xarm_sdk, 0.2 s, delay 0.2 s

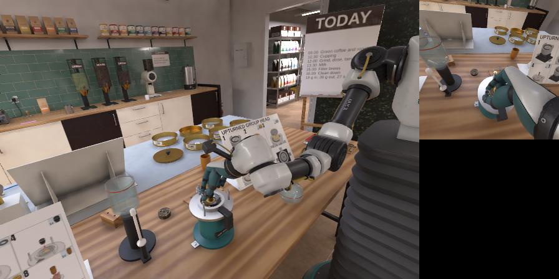R 588 -391 1013, 44 -22 -87, -44 -90 0, 3, tips 15 34 125, 16 60 125, 7 44 70, -10 41 61, -21 39 55. Base. Camera 861 6 1380, -57 -73 -37, -77 64 -7
arm.set_servo_cartesian([587.8, -391.4, 1013.0, -179.9, -29.7, -26.2])
arm.set_gripper_position(25)
arm.move_thumb(15.2, 34.0, 124.6)
arm.move_index(15.6, 59.6, 125.4)
arm.move_middle(6.6, 44.0, 69.9)
arm.move_ring(-9.5, 41.2, 61.3)
arm.move_little(-20.9, 39.5, 55.5)
base.move(0.0, 0.0, 0.0)

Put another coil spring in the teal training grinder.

arm.set_servo_cartesian([590.8, -392.6, 1006.0, -179.9, -29.7, -26.2])
arm.set_gripper_position(0)
arm.move_thumb(15.2, 37.5, 123.7)
arm.move_index(15.8, 55.8, 125.2)
arm.move_middle(6.6, 43.8, 70.6)
arm.move_ring(-9.6, 40.8, 62.0)
arm.move_little(-21.0, 39.4, 56.1)
